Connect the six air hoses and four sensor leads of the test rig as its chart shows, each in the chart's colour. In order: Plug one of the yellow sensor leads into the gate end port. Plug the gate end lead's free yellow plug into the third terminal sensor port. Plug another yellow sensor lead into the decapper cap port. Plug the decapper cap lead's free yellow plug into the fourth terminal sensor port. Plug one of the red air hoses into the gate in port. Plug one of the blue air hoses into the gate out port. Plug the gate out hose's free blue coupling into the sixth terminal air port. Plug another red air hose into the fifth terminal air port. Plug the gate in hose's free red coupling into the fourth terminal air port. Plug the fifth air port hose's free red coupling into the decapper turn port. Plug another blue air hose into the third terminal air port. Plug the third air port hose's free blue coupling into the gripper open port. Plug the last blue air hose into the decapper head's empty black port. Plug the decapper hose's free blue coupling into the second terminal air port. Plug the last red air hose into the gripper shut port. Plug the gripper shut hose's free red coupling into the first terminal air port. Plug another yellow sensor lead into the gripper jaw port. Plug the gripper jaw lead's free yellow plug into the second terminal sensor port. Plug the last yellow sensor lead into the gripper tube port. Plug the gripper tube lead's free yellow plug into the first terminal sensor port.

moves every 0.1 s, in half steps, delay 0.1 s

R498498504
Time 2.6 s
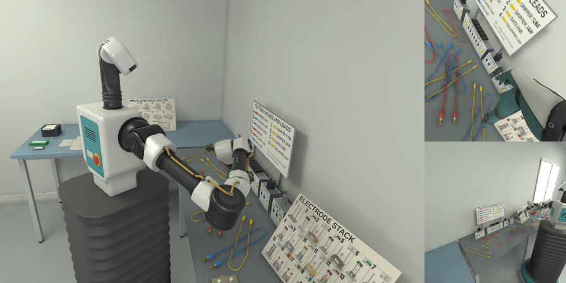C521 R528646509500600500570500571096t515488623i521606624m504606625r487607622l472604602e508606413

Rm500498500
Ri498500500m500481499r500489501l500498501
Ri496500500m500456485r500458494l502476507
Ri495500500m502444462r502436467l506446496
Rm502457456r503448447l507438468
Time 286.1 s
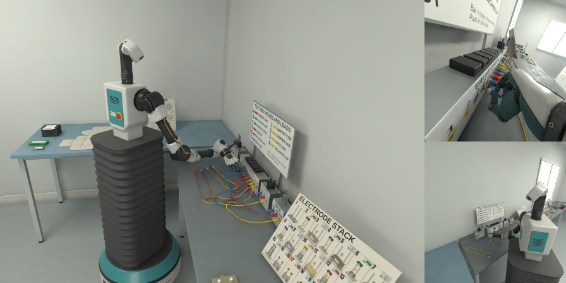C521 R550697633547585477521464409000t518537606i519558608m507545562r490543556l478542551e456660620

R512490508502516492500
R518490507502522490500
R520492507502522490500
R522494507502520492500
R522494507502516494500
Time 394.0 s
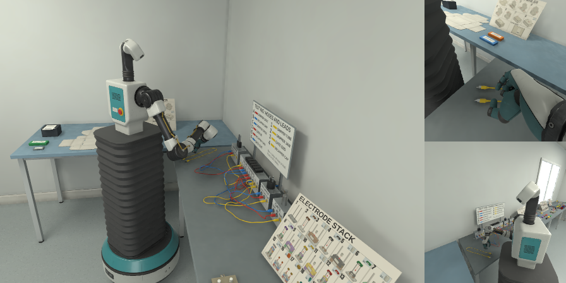C521 R469690693462591482456499590012t517528606i517566608m506543574r490540566l479539560e452658619

hold
hold
hold
hold
R494508496
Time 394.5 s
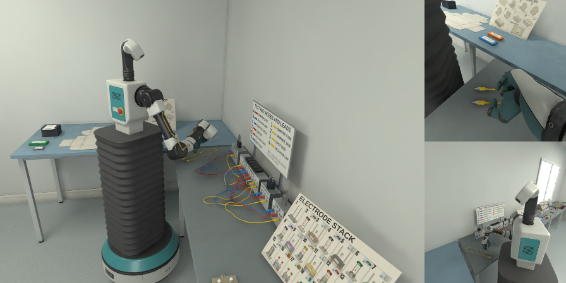C521 R469690693462591482456500590012t517528606i517566608m506543574r490540566l479539560e452657620

R488520494
R484534489
R479544483
R479550479
R479550481498502500500
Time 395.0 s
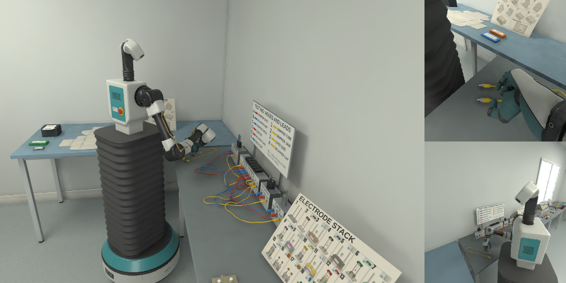C521 R465699690462591482456500590012t517528606i517566608m506543574r490540566l479539560e447659617

R486546489
R490542494
R496534500
R498524500
R500514500
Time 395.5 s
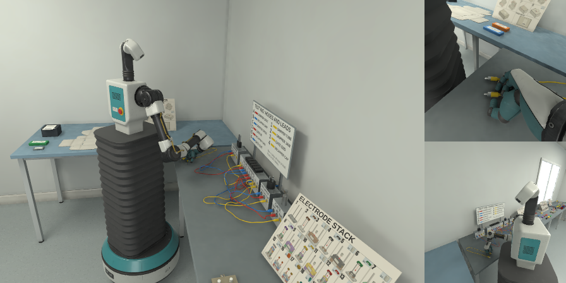C521 R463709688462591481457500590012t517528606i517566608m506543574r490540566l479539560e442661618

hold
Rt500500501
Rt500504501i500495501
hold
R498504500t500504500i500495500
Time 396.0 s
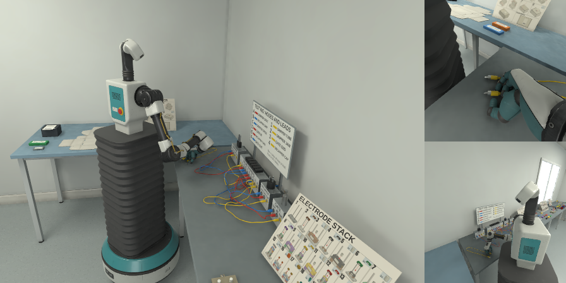C521 R463709688462591482457500590008t518530606i518563608m506543574r490540566l479539560e442661618

Rt500503500i501495500
Ri500495500
Rt499498500
Rt499496501i500496501
Rt500503499i501497499m500500499
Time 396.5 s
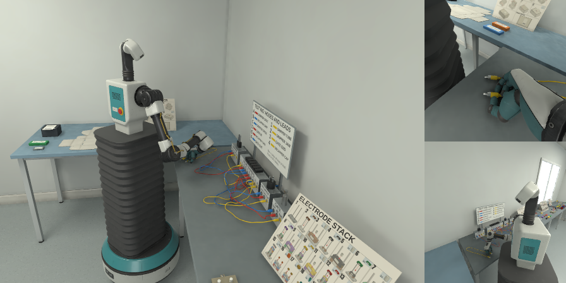C521 R463709689462591482457500590004t518531606i519557607m506543574r490540566l479539560e442661618

Rt501512495i502490494m500500497r500500498l500500498
Rt502520490i504484489r500500497
Rt502520489i504483488m500500497l501500497
Rt501520489i504482489m500500497r500500497l501501497
Rm500500497r500500497
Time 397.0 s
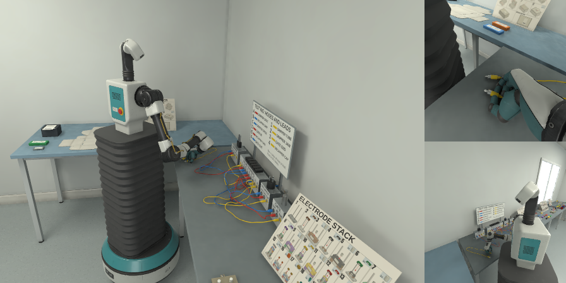C521 R463709688462591482457500590000t519535605i519556606m506543570r490540563l479539556e442661618

Rm500500497l501500498
Rt501520488i504482488m500500497r500500497l500500498
hold
Rm500500497r500501497l500500498
hold
R498498500m500500497l500501498
R498492500m500501498r499501498
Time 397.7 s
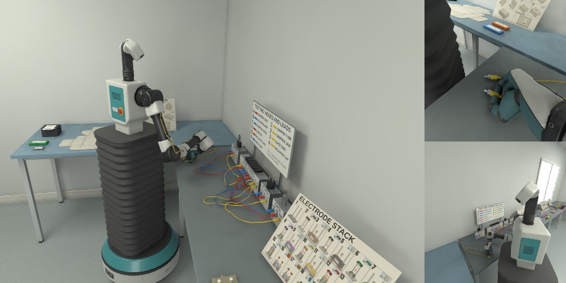C521 R464709688462591482457500590000t519536605i519556607m506544564r490541558l479540552e442661618

R498484500
R498478502t501518489i504482488m500501499r499501499l500501499
R498468502t501514492i503486491m500501499r500501499l500501499
R498454502t500509495i502490494m500501498
R506442500t500508496i502491495m500501499r500501499l500501499
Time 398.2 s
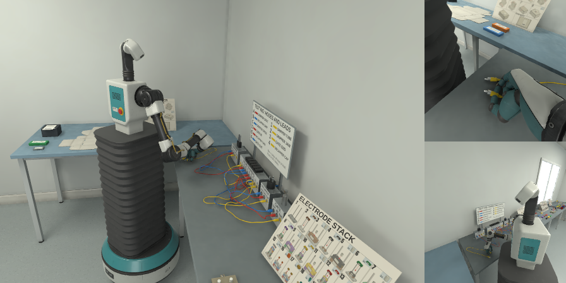C521 R463705688462591481457500590000t518536606i519556607m506545562r490542556l478542551e444660616

R516436497t500508495r500501499
R526440495m500500501r500501500
R534454495
R532470497
R520486497
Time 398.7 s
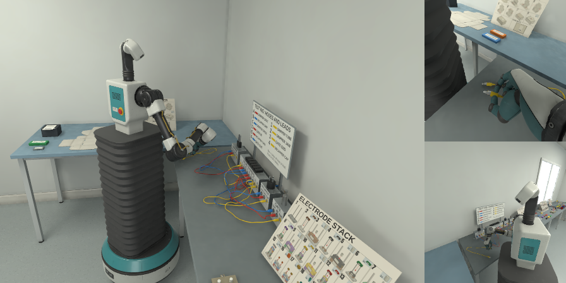C521 R469692687462591481457500590001t518535606i520555607m506546562r490543555l478542550e454654611

R508492500
hold
hold
hold
hold
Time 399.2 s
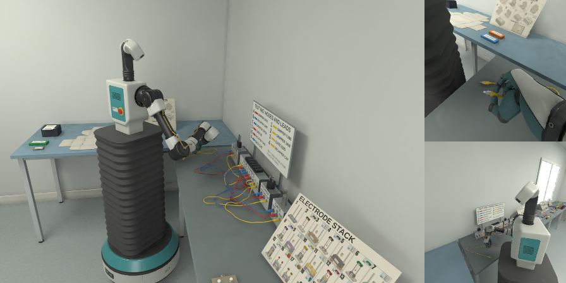C521 R471691687462591481457500590001t518535606i520555607m506546562r490543556l478542550e456653611

hold
R510494500500506500500
R524488497500514500500
R534486493498532498500
R538486491496548498500
R540486491494562498500t501510494l501500501
R542486491492570498500t501510495
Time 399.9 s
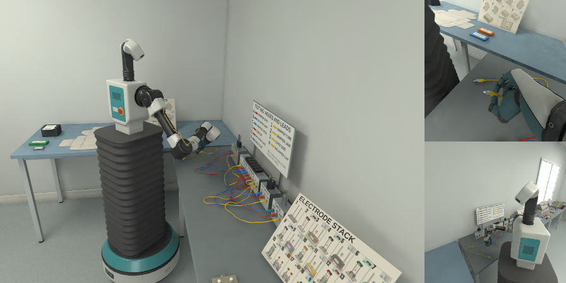C521 R478689686459591489479502598001t518535606i520555607m506546562r490543556l478542550e462642599

R544488490492576498500t501511494i501489494
R546490490492578498500t502514492i502487492
R546492490492580500500t502516490i502486490
R546494490492582502500t502518489i503484489
R544494492492580502500t502520487i504482487
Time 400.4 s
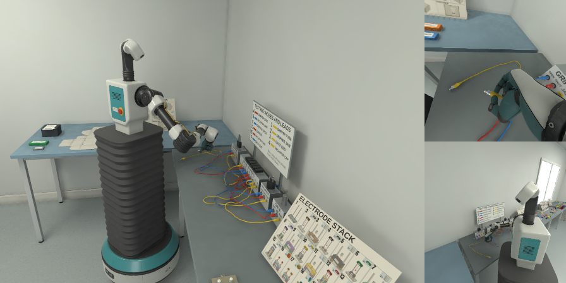C521 R490687683460591511547510588000t519535606i519555607m506546562r490543556l478542551e466624584

R546496492492582504500
R546498492494582504500t502520487
R546500492494582506500i504481486
R546500490494582506500
R548502492494582506500
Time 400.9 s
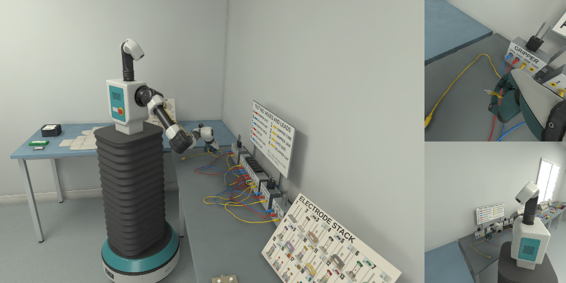C521 R502686681470590531591517539000t519536605i519555608m506546562r490543556l478542551e458632584

R546504492494582508500
R546506492496584508500
R546508492496582510500
R544510494498582510500
R544514496500584510500
